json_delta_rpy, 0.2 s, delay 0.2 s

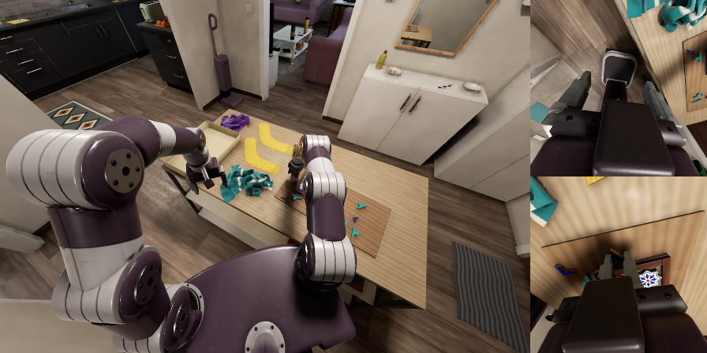R 536 -360 49, 0 0 -100, 58 -81 0, 20. L 409 62 333, 0 0 -100, 0 -100 0, 94. Base. Camera 14 -23 876, 57 -17 -81, -29 -96 0

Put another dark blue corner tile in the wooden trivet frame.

{"right": {"position": {"x": -20.3, "y": -43.9, "z": 1.3}, "rotation": {"roll": 0.3, "pitch": 0.3, "yaw": -10.5}, "grip": 0.17}, "left": {"position": {"x": -0.1, "y": -0.7, "z": 0.1}}}
